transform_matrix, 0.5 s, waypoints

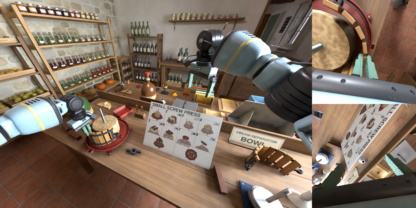R 632 -207 405, 0 -2 -100, 89 45 0, 110. L 572 394 158, 0 0 -100, -92 39 0, 9. Base. Camera 167 0 637, 83 0 -56, 0 -100 0
right matrix: -0.453 0.891 0.004 0.632 0.891 0.453 -0.017 -0.207 -0.017 -0.004 -1.000 0.405; gripper: 0.110
left matrix: -0.395 -0.919 -0.002 0.572 -0.919 0.395 -0.002 0.394 0.002 0.001 -1.000 0.158; gripper: 0.009
base: 0.000 0.000 0.000

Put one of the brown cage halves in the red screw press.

right matrix: -0.453 0.891 0.004 0.632 0.891 0.453 -0.017 -0.207 -0.016 -0.004 -1.000 0.405
left matrix: -0.397 -0.918 0.002 0.595 -0.918 0.397 -0.004 0.385 0.002 -0.004 -1.000 0.156; gripper: 0.000
